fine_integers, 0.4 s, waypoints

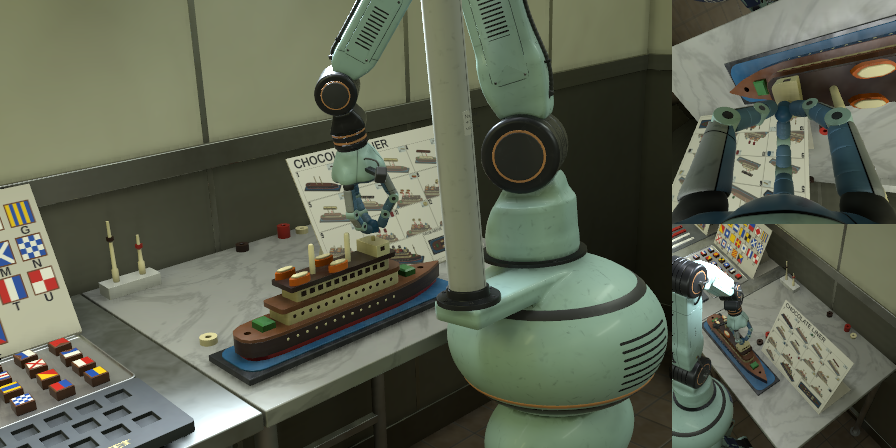R 253 91 1001, -3 -21 -98, 70 70 -18, 17, tips 0 -17 146, 14 8 145, -14 7 146. Base. Camera -777 988 1430, 75 -59 -30, -63 -77 -6
25300,9084,100062,11606,28485,-3255,1656,0,-1716,14608,1397,757,14544,-1396,738,14613,0,0,0

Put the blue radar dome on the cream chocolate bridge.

25296,9050,99918,11679,28583,-1414,115,0,-1076,14317,584,262,14138,-593,329,14210,-1,-25,0
